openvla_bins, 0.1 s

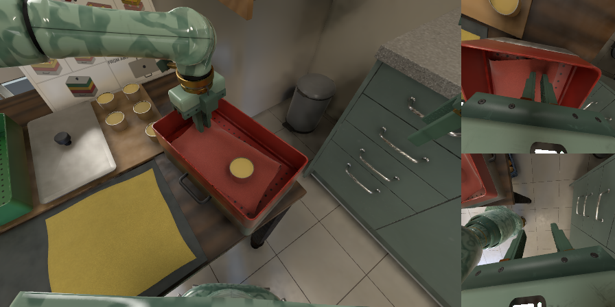R 318 -42 334, -12 44 89, 73 -57 38, 51. L -67 -71 509, -1 55 83, 74 -56 38, 12. Base. Head 2 57. Camera 1248, 0 -55 -84

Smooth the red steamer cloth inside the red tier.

128 128 128 128 128 128 117 128 129 130 128 128 128 27 128 128 128 128 128
